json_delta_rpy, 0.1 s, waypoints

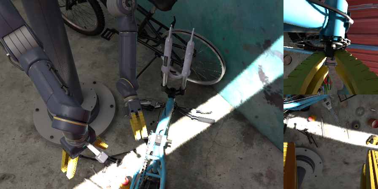R 702 -202 738, 0 0 -100, 15 -99 0, 110. L 665 55 541, 87 -33 -36, 35 -10 93, 11. Camera 1131 -299 1597, -49 37 -79, 60 80 0

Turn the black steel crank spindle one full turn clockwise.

{"right": {"position": {"x": 0.1, "y": 0.0, "z": -0.1}}, "left": {"position": {"x": 0.6, "y": 0.8, "z": -1.0}, "rotation": {"roll": 3.0, "pitch": 1.5, "yaw": 0.0}, "grip": 0.00}}
